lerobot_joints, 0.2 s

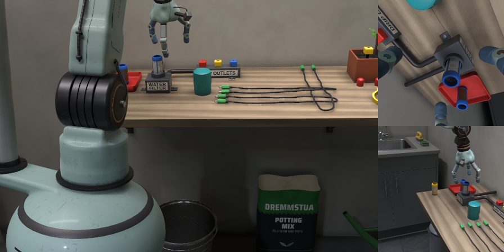R joints -13 15 92 -3 51 -123, 519 116 167, 20 5 -98, -72 68 -11, 103, tips 0 -60 147, 51 30 147, -51 30 147. Torso joints 192. Camera -715 -557 582, 80 40 -45, 43 -90 -4
{"j1.pos": -12.7, "j2.pos": 14.8, "j3.pos": 92.4, "j4.pos": -2.7, "j5.pos": 50.8, "j6.pos": -123.2, "grip.pos": 72, "thumb_x.pos": 0.0, "thumb_y.pos": -59.8, "thumb_z.pos": 146.8, "index_x.pos": 51.5, "index_y.pos": 29.5, "index_z.pos": 146.6, "middle_x.pos": -51.5, "middle_y.pos": 29.5, "middle_z.pos": 147.1, "t1.pos": 192.0}

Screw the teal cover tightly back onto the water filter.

{"j1.pos": -8.4, "j2.pos": 17.8, "j3.pos": 87.3, "j4.pos": -1.2, "j5.pos": 56.9, "j6.pos": -136.3, "grip.pos": 73, "thumb_x.pos": 0.0, "thumb_y.pos": -60.1, "thumb_z.pos": 146.8, "index_x.pos": 51.9, "index_y.pos": 29.4, "index_z.pos": 147.3, "middle_x.pos": -52.0, "middle_y.pos": 29.7, "middle_z.pos": 147.0, "t1.pos": 192.0}
